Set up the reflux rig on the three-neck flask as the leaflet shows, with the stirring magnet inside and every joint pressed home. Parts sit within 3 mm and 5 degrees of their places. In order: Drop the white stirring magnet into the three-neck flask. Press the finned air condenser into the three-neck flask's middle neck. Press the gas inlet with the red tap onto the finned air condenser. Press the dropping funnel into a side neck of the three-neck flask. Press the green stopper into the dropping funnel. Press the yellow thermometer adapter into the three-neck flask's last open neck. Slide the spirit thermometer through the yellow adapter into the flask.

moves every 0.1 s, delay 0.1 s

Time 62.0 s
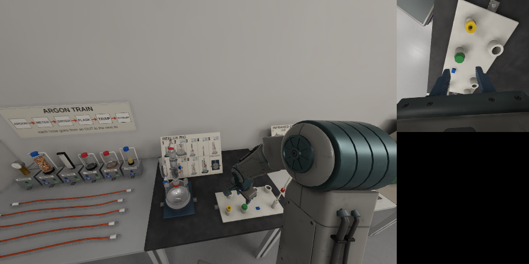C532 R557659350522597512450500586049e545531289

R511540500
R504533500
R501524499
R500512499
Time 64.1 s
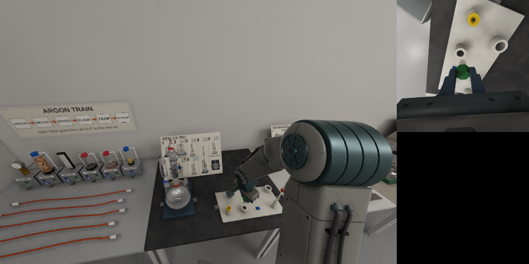C532 R557657351522597514450499586026e546531289

R461460497499500500500
R459463494
R459463493
R459464492
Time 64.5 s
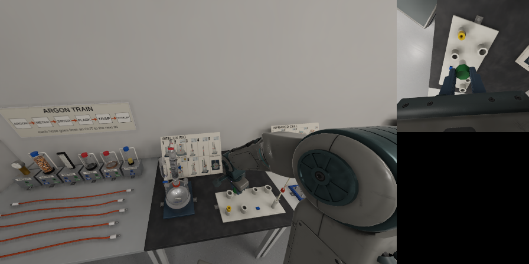C532 R541639349522597513449500586026e542527275

R459464491
R458464490
R458464490
R459464490
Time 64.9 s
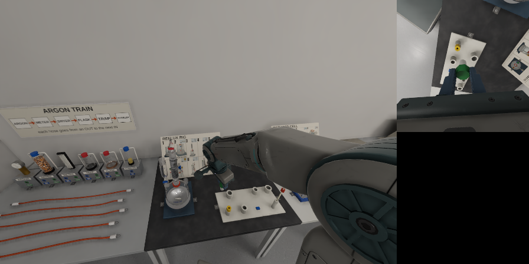C532 R523623345522597513450500586026e539525266

R459464490
R459464491
R458464492
R457465493
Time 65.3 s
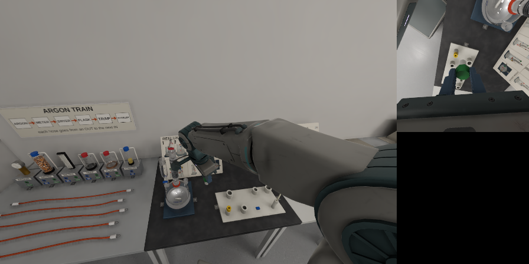C532 R505607341522597513450500586026e537524263

R457465495
R457465499
R456466503
R455470510
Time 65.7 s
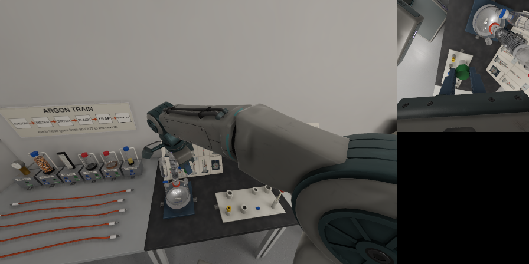C532 R486591338522597513450500586026e533526268

R456474517500500499500
R458483528e471522548
R462494537
R471510542
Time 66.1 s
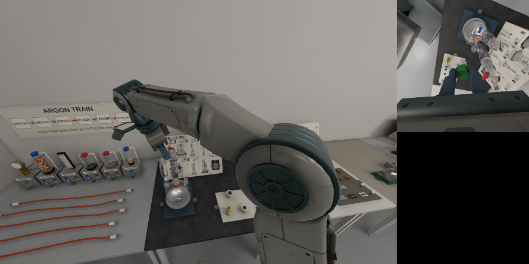C532 R467579345523597513450500587026e523532286

R479522540
R489525528
R496523515
R500514505
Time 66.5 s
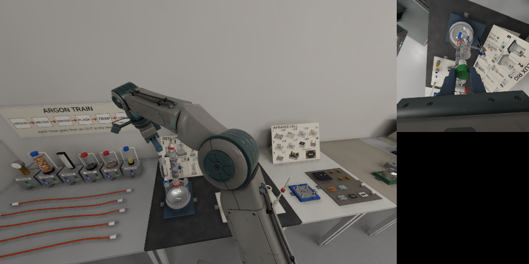C532 R457587361523597512450501587026e512543301

hold
hold
hold
R501504500
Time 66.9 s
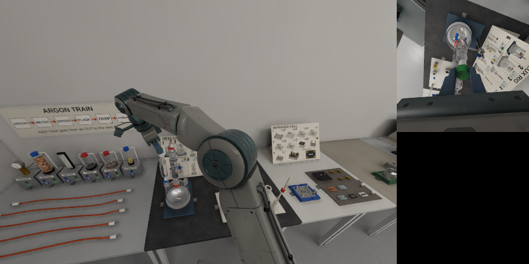C532 R457589362523597513450500587026e512543301

R501510499499500501500
R501512499
R501512500
R501512500
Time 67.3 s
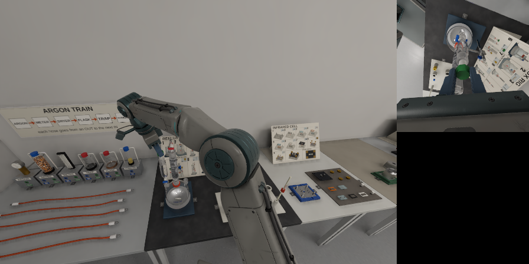C532 R457593362522597512450501587026e513543301

R501512500
R500512500
R500512500
R501513500
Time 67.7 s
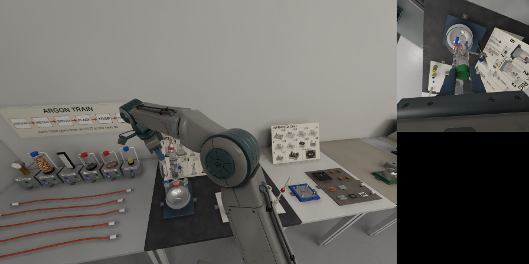C532 R457599362522597512450501587026e514543301

R502514501
R502517501
R502517501
R501509501
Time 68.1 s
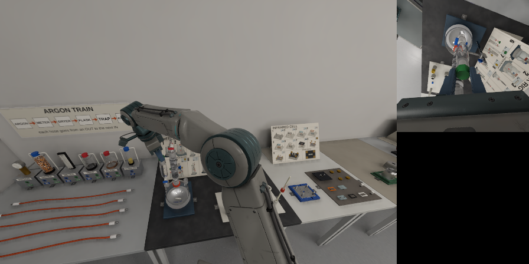C532 R457600362521597513450499586026e514543302

R500501501
R500499500
hold
hold
R500499500499500500517
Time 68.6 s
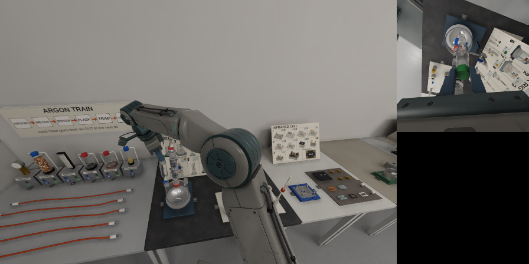C532 R457599362522597513450500587026e514542301

hold
hold
hold
R500493500
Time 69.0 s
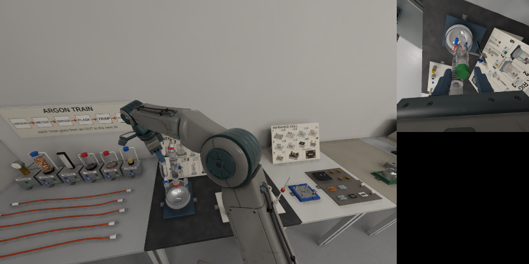C532 R457599362521597512450500587043e514543301

R500481500
R500469496500497500500
R500460487500494500500
R502461479500490500500e509488486
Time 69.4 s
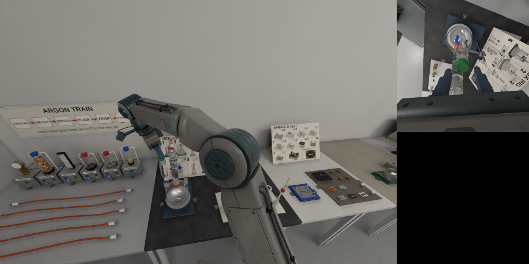C532 R457592361521597512448500586043e513542300

R507468474500485500500
R515479474500482500500
R522489474499481501500
R527499476499482501500
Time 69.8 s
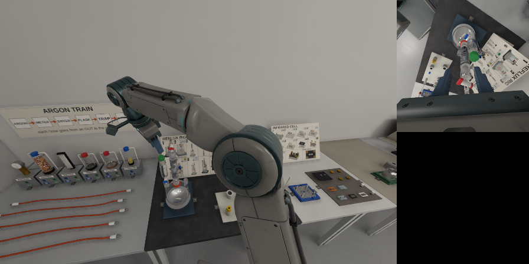C532 R460578351518597517432500573043e520535291

R531508481500482500500
R532513485500482500500
R532516488500482500500
R531518491500482500500
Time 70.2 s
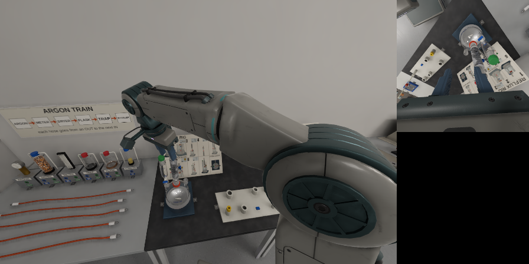C532 R474582342512597521413500548043e534526269

R531520493500481500500
R530522495500481500500
R529523497501482500500
R529524498501482500503
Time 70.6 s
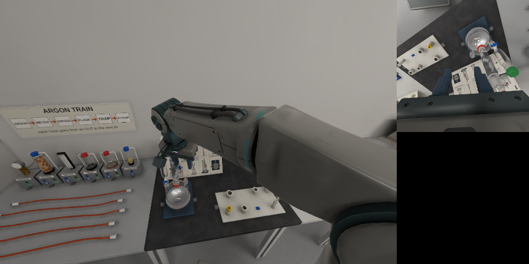C532 R486590339506597524403500525043e537524258

R529524499501481500500
R528524500501481500500
R527525501501482500500
R526527501502482500500
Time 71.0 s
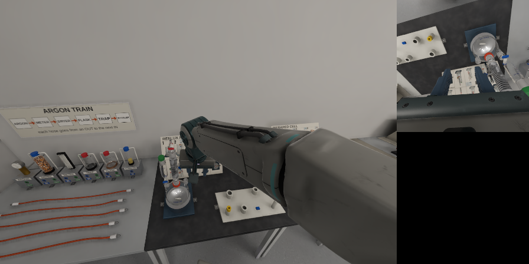C532 R498601339499596527400500497046e538524248

R526527502502481500500
R525527502502481500500
R525527503502482500500
R524528503502482501500
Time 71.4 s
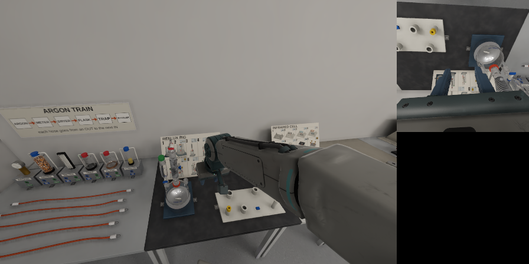C532 R509613340491596528405500470046e540524246

R523529504501481501500
R523529505502481501500
R522529505502481501500
R521530504502482501500
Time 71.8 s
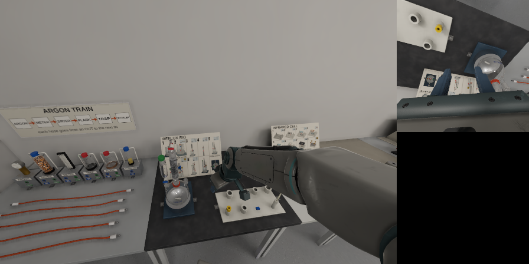C532 R520625341482595526417500445046e541524252

R520531505502482501500
R519531506502481501500
R518531506502481501500
R516533505501481501500
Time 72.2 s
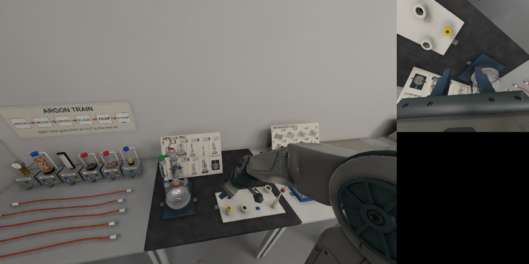C532 R528639344473594523435500424046e543525266

R515534505501481501500
R513537505501482501500
R512541504501483501500
R509544503500486500500
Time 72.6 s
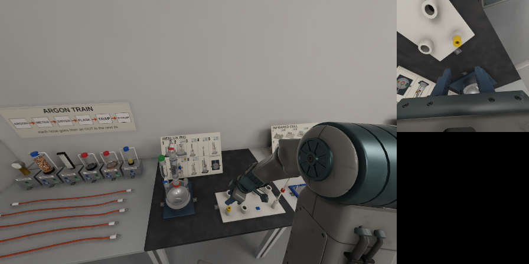C532 R535654346466593515458500409046e548530285

R505543502500492500500e515523541
R502538500
R501529500
R501518500
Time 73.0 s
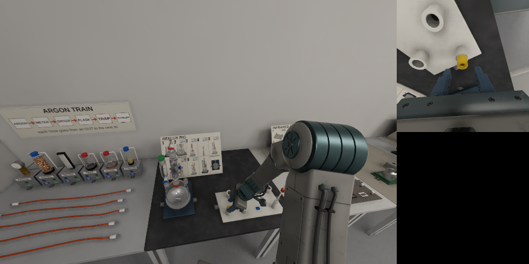C532 R538672347464593511471500404046e556539302

R500508500
hold
hold
hold
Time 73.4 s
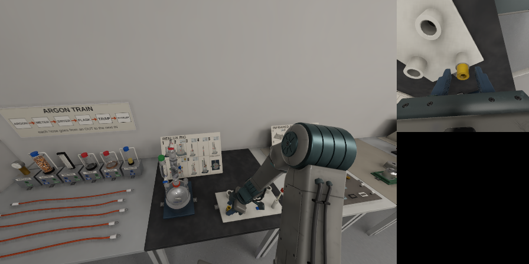C532 R538677347464593511470500405046e559542306

R500501500
R500502500500500500460
R501501500500500500460
R501500500500500500463
hold
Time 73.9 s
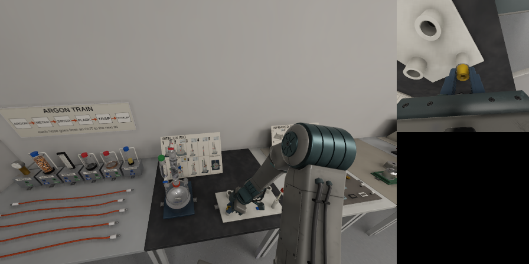C532 R538678347464593511470500405022e559543307

R500498500
R500488500
R499476500
R498465500
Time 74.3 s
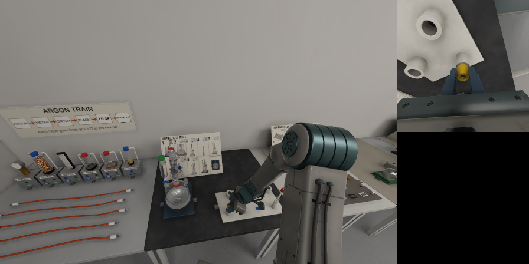C532 R538676347464593511470500405022e558541305

R497458501
R491454503
R484454505
R477456507
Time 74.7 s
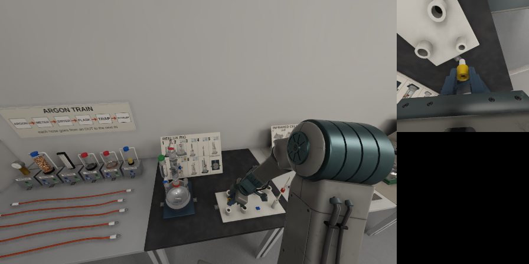C532 R536658348465593511470500405022e550532291

R472458508
R468461510
R466464511
R463467511
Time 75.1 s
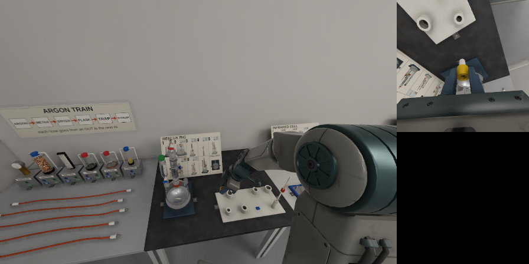C532 R524640351465593511470500405022e544528279

R461469512
R459472514
R457477515
R454484516
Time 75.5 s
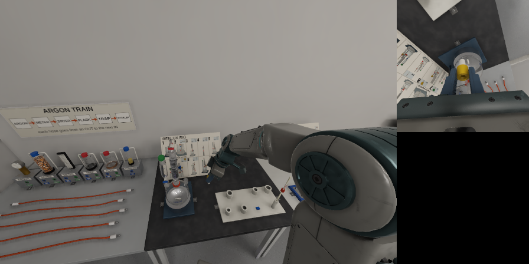C532 R508626356465593511470500405022e540527276

R453492516
R456504515
R463515513
R475519508
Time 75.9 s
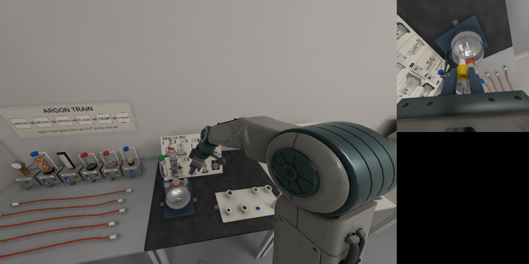C532 R488622363465593511470500405022e535529283

R488518504
R496511501
hold
hold
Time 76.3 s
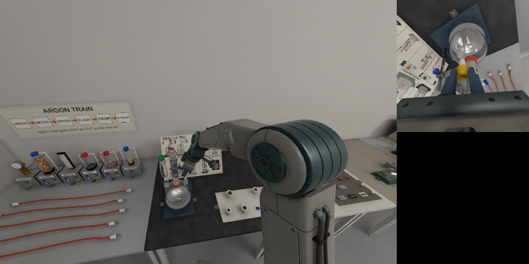C532 R480629365464593511470500405022e532532289

hold
hold
R501505500
R502510500
R501512500e496503504
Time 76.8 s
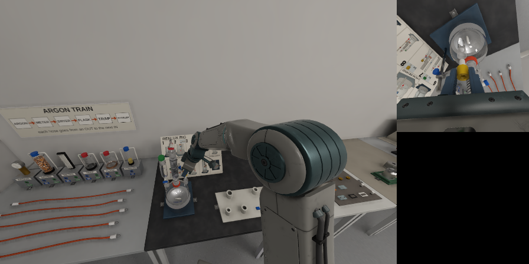C532 R481630366464593511470500405022e532532290

R500511500
R500511500
R501511500
R501511499
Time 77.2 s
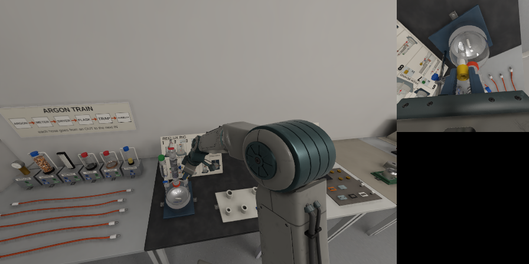C532 R481636366464593511470500405022e531534292

R500511499
R499512500
R499513501
R499516501
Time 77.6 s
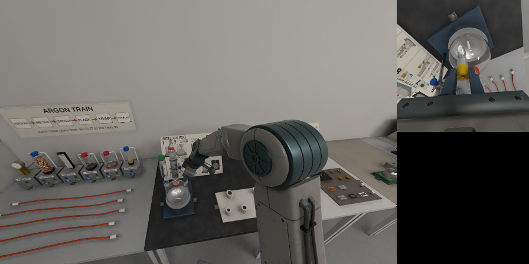C532 R481639366464593511470500405022e531534294

R499516501
R500509500
R501502500
R501500500
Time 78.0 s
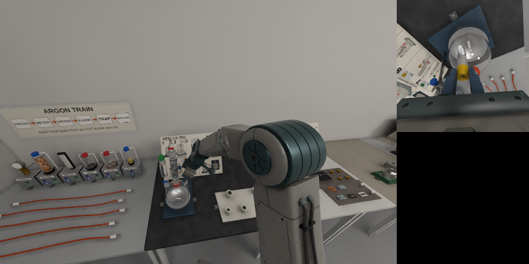C532 R480639366464592512470501405022e531534295

hold
hold
hold
R501500500499500500517
hold
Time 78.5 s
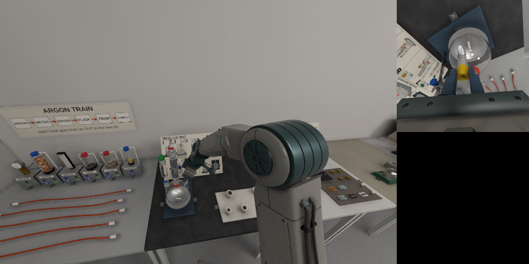C532 R481639366464592512470501405022e531534294

hold
hold
R500497500
R500486500
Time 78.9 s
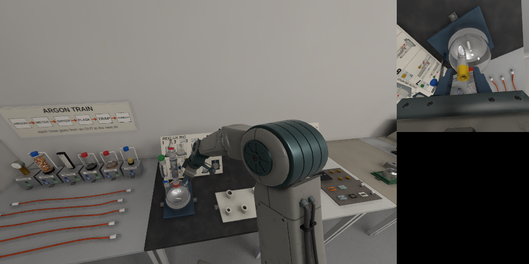C532 R481639366464593511470500405039e531534294

R501473500
R507462499
R515456500
R528458500499499499500
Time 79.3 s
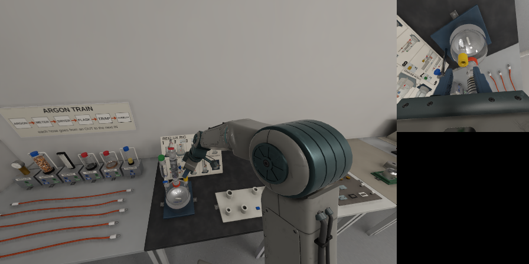C532 R484624365464593511470500405039e534530286

R539466499499498499500
R547474499500497499500
R551480498500497499500
R552484498499498499500
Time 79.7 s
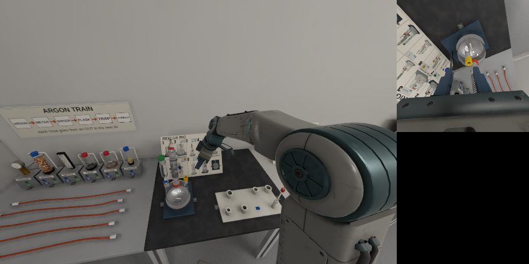C532 R501612365465593510473500404039e538528280

R553487498499498498500
R554489497500498498500
R554490496500498499489
R553491496499498499500
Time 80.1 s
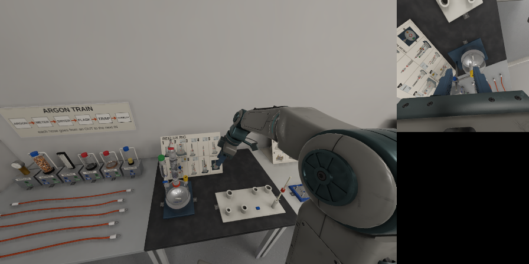C532 R524607363467594508476500403038e543527275

R554492497499498498500
R554493496500497498500
R554493495500497498500
R554494494
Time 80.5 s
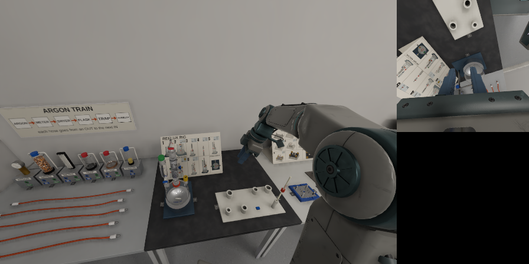C532 R548603361469595507480500402028e547526275

R554495495499498499500
R555496494500498499500
R555498494500498498500e510504512
R554501493500498498500
